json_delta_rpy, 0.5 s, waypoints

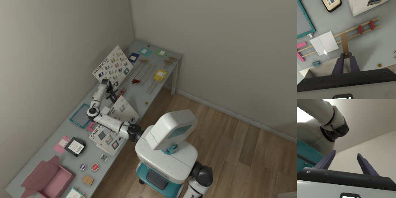R 117 -241 250, 41 18 89, 60 -79 -12, 90. L 277 659 128, -1 -8 -100, 98 -18 0, 21. Base. Camera -216 -119 1487, 42 33 -85, 54 -84 -6

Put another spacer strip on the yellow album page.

{"right": {"position": {"x": -0.3, "y": 0.0, "z": 0.0}}, "left": {"position": {"x": -0.4, "y": -0.1, "z": 0.0}, "grip": 0.00}, "base": {"forward": 161.2, "left": -0.1, "turn_left": -0.1}}
